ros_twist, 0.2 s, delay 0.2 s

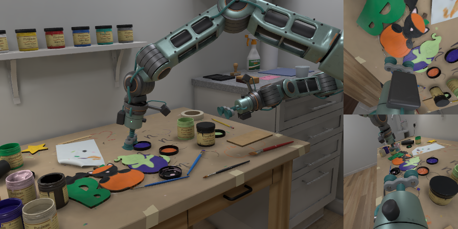R 453 361 151, 27 94 -20, 96 -27 0, 40. L 508 691 110, 17 15 -97, 71 -71 1, 40. Camera -271 1084 443, 79 -55 -27, -59 -81 -5

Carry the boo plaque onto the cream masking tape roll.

right_twist: {linear: {x: -0.002, y: -0.002, z: -0.120}, angular: {x: 0.00, y: 0.00, z: 0.00}}
right_gripper: {position: 0.040}
left_twist: {linear: {x: -0.002, y: 0.000, z: -0.118}, angular: {x: 0.00, y: 0.00, z: 0.00}}
left_gripper: {position: 0.040}
